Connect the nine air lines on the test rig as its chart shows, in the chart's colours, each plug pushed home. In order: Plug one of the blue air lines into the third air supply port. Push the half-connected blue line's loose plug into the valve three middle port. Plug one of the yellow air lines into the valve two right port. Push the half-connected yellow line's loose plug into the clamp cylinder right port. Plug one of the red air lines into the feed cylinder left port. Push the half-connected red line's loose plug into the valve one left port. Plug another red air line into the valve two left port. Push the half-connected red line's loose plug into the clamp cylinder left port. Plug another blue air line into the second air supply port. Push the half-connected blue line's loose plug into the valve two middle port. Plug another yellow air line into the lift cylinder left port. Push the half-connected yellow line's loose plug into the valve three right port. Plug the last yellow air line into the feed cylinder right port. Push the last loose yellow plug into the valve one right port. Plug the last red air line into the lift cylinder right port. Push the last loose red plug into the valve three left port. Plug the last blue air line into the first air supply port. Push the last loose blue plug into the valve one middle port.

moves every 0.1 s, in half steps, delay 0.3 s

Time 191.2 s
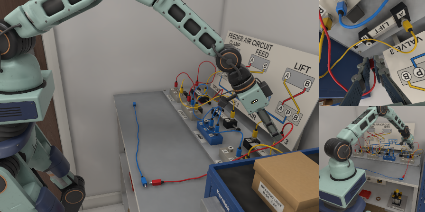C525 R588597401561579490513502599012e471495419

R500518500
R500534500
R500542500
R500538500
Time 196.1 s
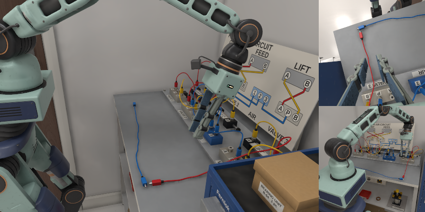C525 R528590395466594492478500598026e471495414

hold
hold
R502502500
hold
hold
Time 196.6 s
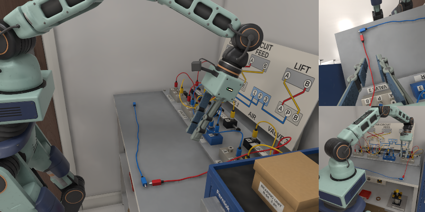C525 R526591395462592491477500597026e472496414

hold
R485514492499500510500
R470530480496500518500
R455548470493500527500
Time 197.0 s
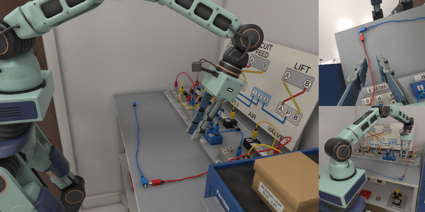C525 R526592395462592491477500597026e472496414

R446554463492502533500
R444558463492502533500
R446554465492502531500
R457542473493500525500
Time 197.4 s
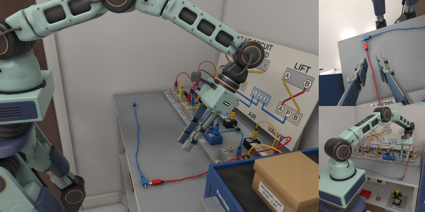C525 R518599390447584488477500597026e475504414

R470532480496500520500
R485516490
hold
hold
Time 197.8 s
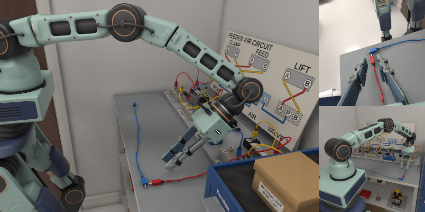C525 R508610383430570484478500598026e479521412

hold
R486526496500500500495
R473552493500500500494
R471558492
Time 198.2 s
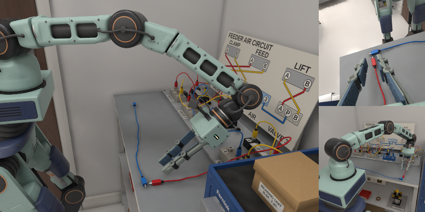C525 R507611383429568484479500598026e479525411

R476546495
R486526498
R496508500
hold
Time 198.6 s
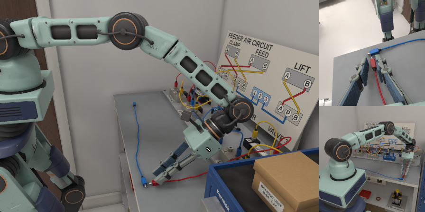C525 R502621381428568484479500598020e479526411

R502500500500500500480
hold
R500500500
hold
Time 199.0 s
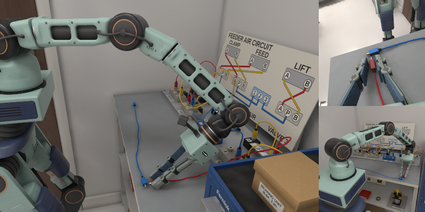C525 R501623381429568484479500598020e480527410

hold
hold
hold
hold
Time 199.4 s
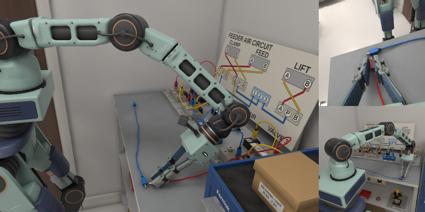C525 R501623381429568484479500598012e480527410

R502472500500500498500
R506442503501502494500
R521418513502504482500
R538404521506506470500
R551396528509510459500
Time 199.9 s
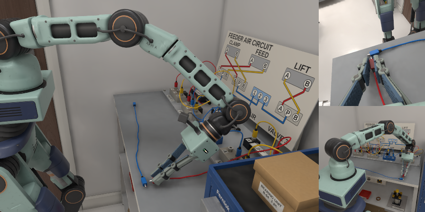C525 R501619381430569484479500598012e479524410

R557398531510512453500
R562406536508512449500
R566414536508512449500
R566432538506512448500
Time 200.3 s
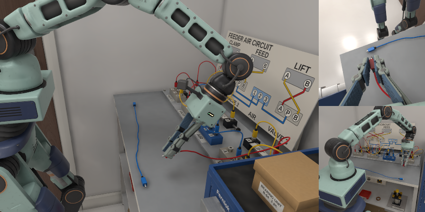C525 R508601385445583490483501599012e473499411

R570448539504512446500
R573464543502512446500
R575478543502512446500
R577494544500512446500
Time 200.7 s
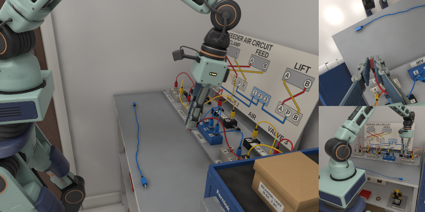C525 R524581394486599498494501600012e458476412

R575506543498512447500
R568526538496510449500
R561544531496508449500
R546564522496506453500
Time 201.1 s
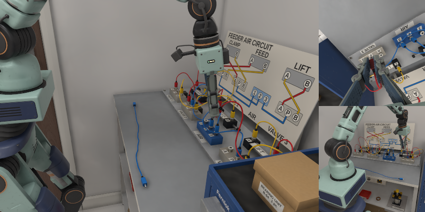C525 R541577403526597498503501600012e448466416

R533576514497504461500
R519572508498502469500
R508558503496500479500
R500534500497500490500
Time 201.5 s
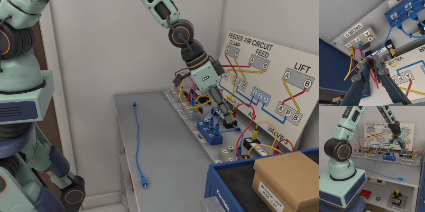C525 R553588410558581493509501600012e450467421

hold
hold
hold
R500518500
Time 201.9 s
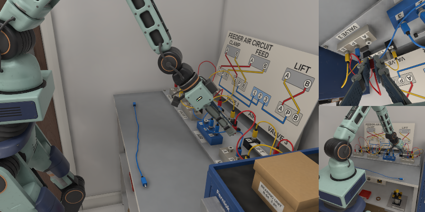C525 R555597410568573492510502599012e457474421

R500536500
R500542500
R500538500
R498530500
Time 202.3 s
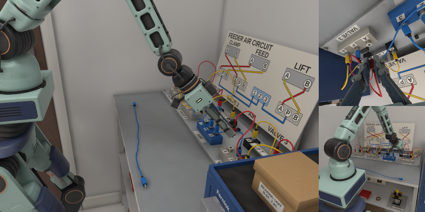C525 R555600410568573492510502599012e458475421

R500524500
R500522500
R500526500
R498532500
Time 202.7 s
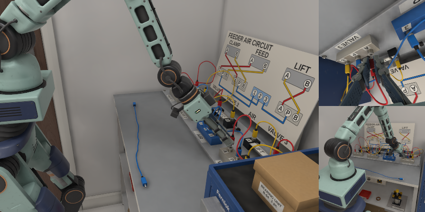C525 R555608410568573492510502599012e463480421

R498538500
R498536500
R498524500501500506500
R498512500
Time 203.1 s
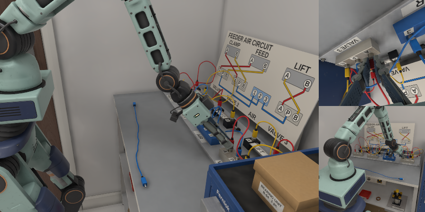C525 R555610410570571492510502599012e465483420

R498500500
R498496500
hold
hold
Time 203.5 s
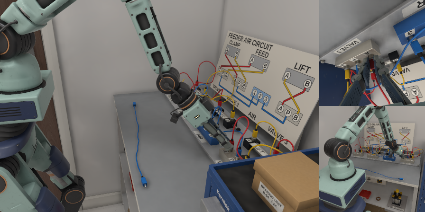C525 R555611410569572492510502599012e465484420

R498498500500500500510
R498498500500500500508
R498498500
hold
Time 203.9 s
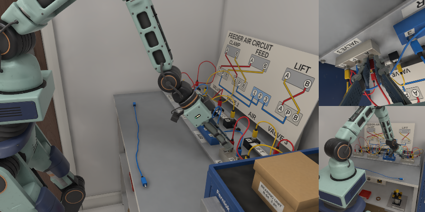C525 R555611410568573492510502599012e465483420

hold
hold
R482478502500500502500
R459454503501498506500
R445426505501494510500
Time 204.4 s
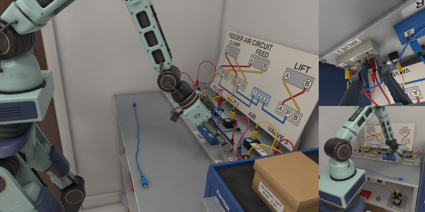C525 R555611410568573492510502599020e464483420

R439410505502492516500
R441400505503488525500
R445398502502482532500
R448428496499474538500
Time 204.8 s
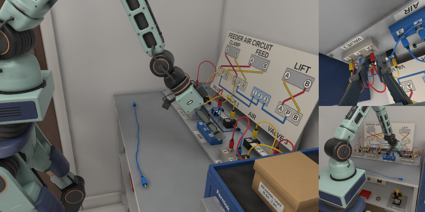C525 R545599411564577494507502600020e456473419

R449462490499466542503
R449496486497462544500e503510462
R454518484493460541503
R455530487489460539500
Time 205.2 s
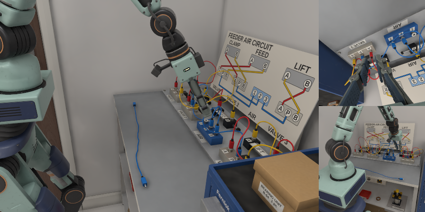C525 R533581411543590503491501600020e438459412

R454532484485460539500
R456532485484460536500
R457530487482460532500
R459530489480458530500
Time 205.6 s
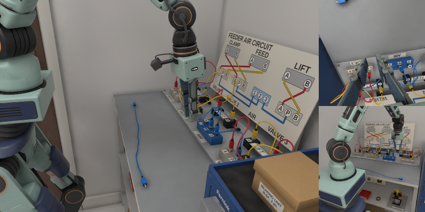C525 R522585408512599505462500592024e442463406

R461530491477458527500
R463530493475456523500
R461530493475456521503
R461530493476456519500
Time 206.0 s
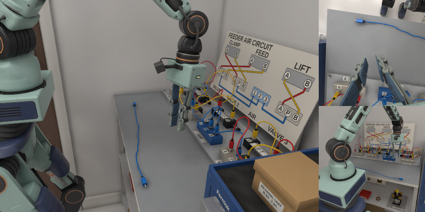C525 R513591405489599491435500576024e450469408

R463530493474456515500
R464528496472456513500
R464528496473456511500
R464528496475456507500
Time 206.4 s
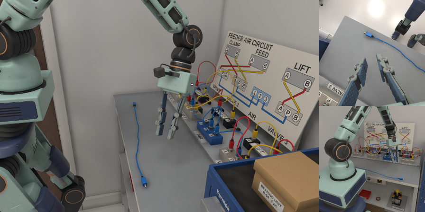C525 R505598403481592467413500549027e455472416

R462528495473458505500
R462528495473456503500
R462528495474456501500
R459528493472456499500e506524571
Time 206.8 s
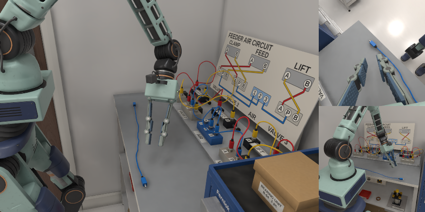C525 R497604402490582444402500518027e457473427

R462528495474458497500
R472522499480466496500
R480516498486476496500
R488508497492488497500
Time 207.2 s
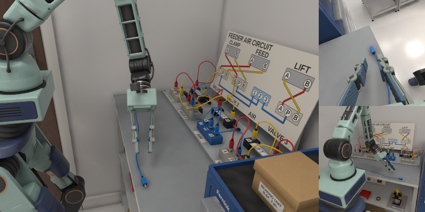C525 R488611401511569428401500484027e458477442

R496502500
hold
hold
R507508475500500502497
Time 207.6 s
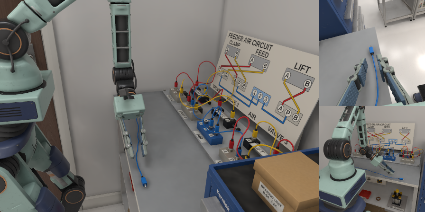C525 R484614401524561425405500469027e459483453

R516518450500500502493
R522526434
R522528436500498498500
R514532451
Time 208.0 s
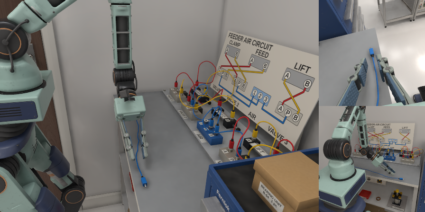C525 R485615397524561425405499469022e460484452

R510534469
R506520485
R500506496
hold
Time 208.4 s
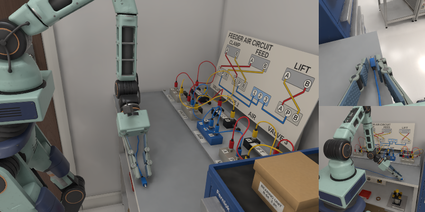C525 R489622385524561425405500469020e466490447

R500500502502500500480
hold
hold
R500500500
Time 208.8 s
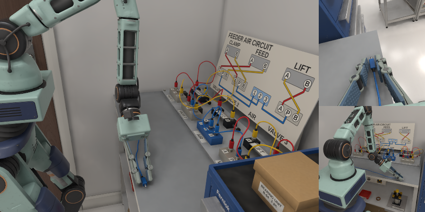C525 R489623384525561425405500469020e468493446

hold
hold
hold
hold
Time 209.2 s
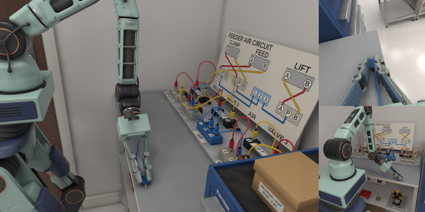C525 R489623384525562425405500469012e468493446

R502472502
R505442505502506502500
R518426518512522503500
R532424534522536505500e448416443
R539430545528542505500
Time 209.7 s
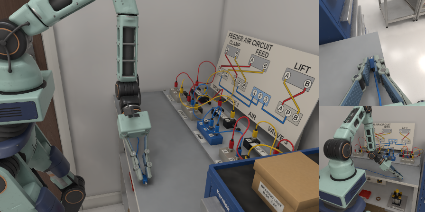C525 R490619384524562425405500469012e466490446

R543436547532546504500
R542438549534548500500
R542438549532548498500
R541442547533546496500
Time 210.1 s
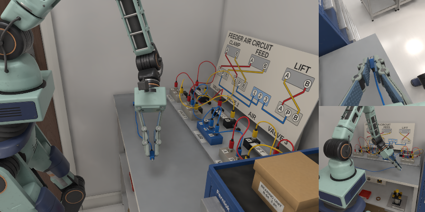C525 R497603392504574433400500495012e456474436

R542444549533546492500
R540450551532544488500
R542456555532544486500
R545462560532542482500
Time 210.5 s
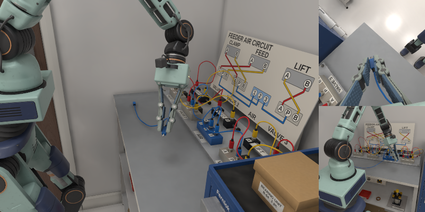C525 R506590402486588456405500530012e452469425

R547466562533542478500
R546476566533540474500
R550484570532538470500
R551492575530534467500
